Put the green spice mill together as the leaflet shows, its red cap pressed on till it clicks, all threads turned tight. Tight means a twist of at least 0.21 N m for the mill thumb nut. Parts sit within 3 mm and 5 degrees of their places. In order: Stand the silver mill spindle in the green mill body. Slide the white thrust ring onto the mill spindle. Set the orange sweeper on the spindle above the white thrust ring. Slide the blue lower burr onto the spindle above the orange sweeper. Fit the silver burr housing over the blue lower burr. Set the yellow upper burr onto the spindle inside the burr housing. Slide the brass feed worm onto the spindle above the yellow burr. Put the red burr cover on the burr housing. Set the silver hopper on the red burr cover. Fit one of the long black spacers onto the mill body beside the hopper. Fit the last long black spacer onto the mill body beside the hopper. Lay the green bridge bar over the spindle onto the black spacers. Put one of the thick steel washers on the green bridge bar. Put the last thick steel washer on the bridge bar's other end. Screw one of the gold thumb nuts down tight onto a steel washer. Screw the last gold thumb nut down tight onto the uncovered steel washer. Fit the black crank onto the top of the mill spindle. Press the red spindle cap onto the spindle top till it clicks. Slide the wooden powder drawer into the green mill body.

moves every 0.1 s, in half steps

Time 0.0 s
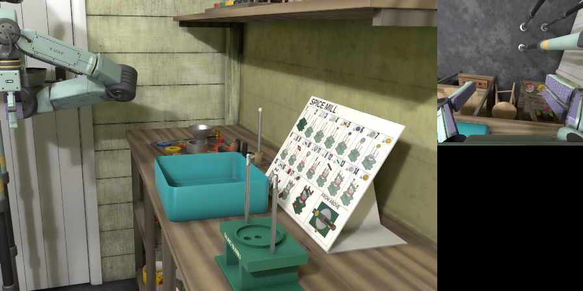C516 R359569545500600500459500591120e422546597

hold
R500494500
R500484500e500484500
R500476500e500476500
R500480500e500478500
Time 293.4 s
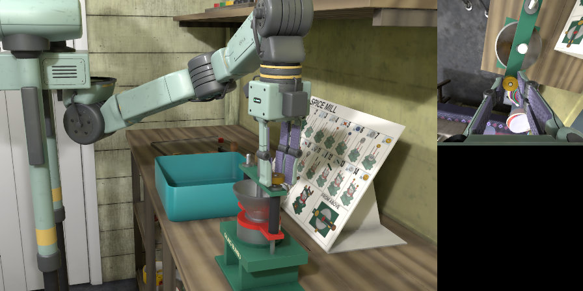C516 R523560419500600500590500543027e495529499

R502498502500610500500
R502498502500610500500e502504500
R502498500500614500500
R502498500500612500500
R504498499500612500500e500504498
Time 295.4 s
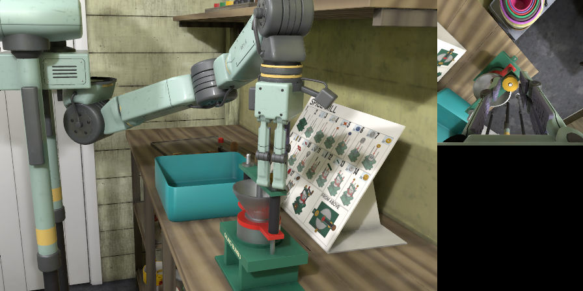C516 R524560419500600500464500407036e497533498

R500502500500392500500
R500500500500388500500e499494504
R500500500500386500500
R500500500500386500500e498492502
R500500500500388500500
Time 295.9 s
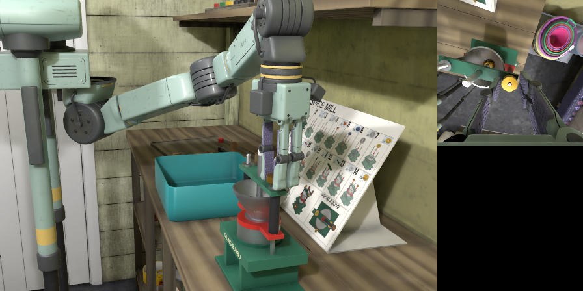C516 R524560419500600500561500421036e496532499

R500500500500388500500
R500500500500388500500e496490503
R500500500500388500500
R500498500500388500500
R500500500498386500500e501496504
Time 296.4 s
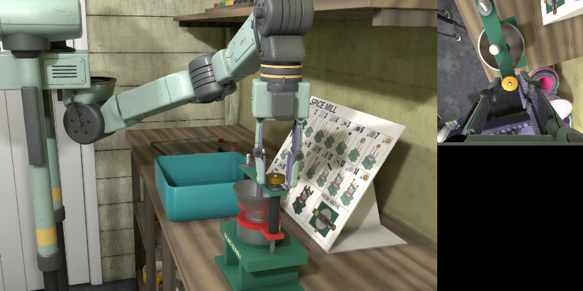C516 R524560419500600500599500510036e496530499

R500500500500386500500
R500500502500388500500e497490504
R500500500500388500500
R500500500500386500500
R500500500500388500500e496490503
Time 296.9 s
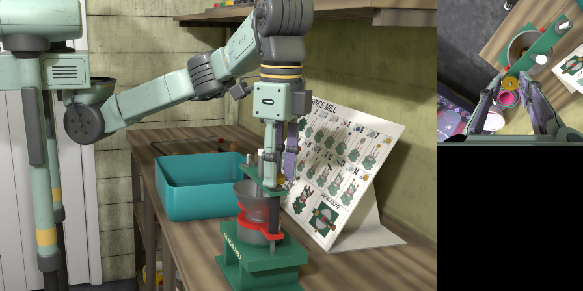C516 R524560419500600500543500590036e495529500

R500500500500388500500
R500498500500388500500e496490503
R500500500500390500500
R500500500500388500500e495488507
R500500500498388500500
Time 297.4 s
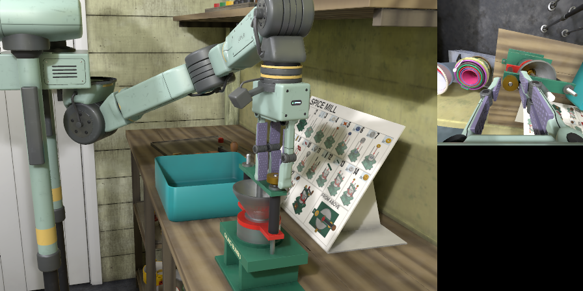C516 R524560419500600500445500583036e494526500

R500500500500388500500
R500500500500390500500e494488501
R500500500500396500500
R500498502500410500481
R500500500500442500500
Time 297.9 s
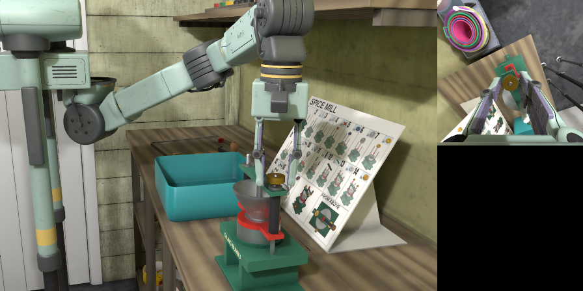C516 R524560420500600500400500509034e493523501

R500500500500474500500
R500500500e498492500
R500500500
hold
hold
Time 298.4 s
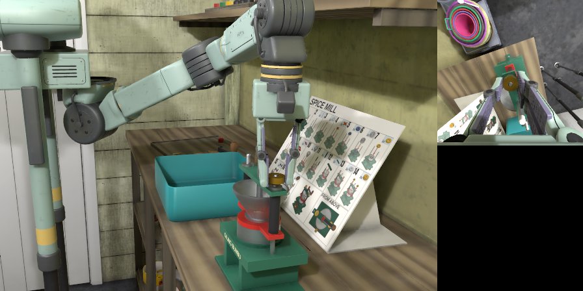C516 R524560419500600500400500503027e493522501

hold
hold
R500500500500538500500
R500500500500576500500
R500500500500598500500e504510499
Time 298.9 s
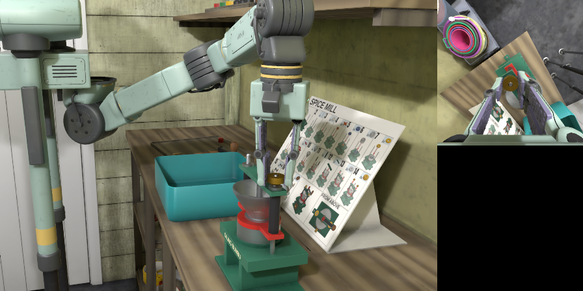C516 R524560419500600500407500537027e494524501

R500500500500606500500
R500500500500612500500e504508497
R500500500500614500500
R500500500500614500500
R502500502500614500500e504508497
